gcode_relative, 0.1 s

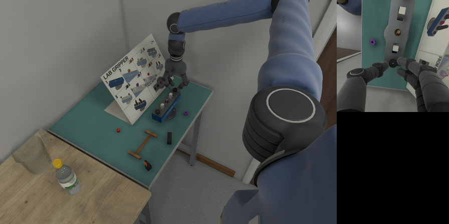R 224 -916 129, 0 0 -100, 89 -46 0, 20, tips 0 -22 176, 15 20 178, -15 21 178. Base. Camera 313 60 1071, -4 -65 -76, -100 5 0

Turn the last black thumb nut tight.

G91 G1 X-0.2 Y-0.9 Z-0.9 A0.0 B-0.1 C10.9 S20.6
